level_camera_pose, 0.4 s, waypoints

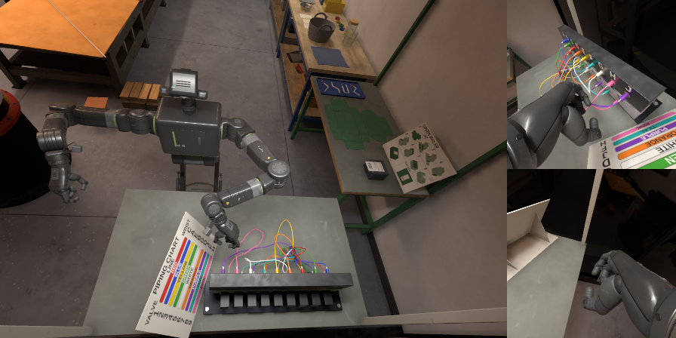R -539 894 430, 36 93 -6, -15 0 -99, 15, tips 17 26 106, 17 68 108, 7 43 74, -10 40 66, -22 39 60. L 30 1000 288, -17 94 -30, -97 -11 22, 15, tips 17 -26 107, 18 -68 108, 7 -43 74, -10 -40 66, -21 -40 59. Base. Camera 2057, 12 81 57, 99 -15 0
R365724357536593494485500401015t500500500i500500500m500500500r500500500l500500500 L507750322483594470403489522015t500500500i500500500m500500500r500500500l500500500 B500500500

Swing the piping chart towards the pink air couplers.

R365723357536593494485499401015i500501500m500500499r500500499 L509750323481594471404489526015t501500500m500500499r500501499l500501501
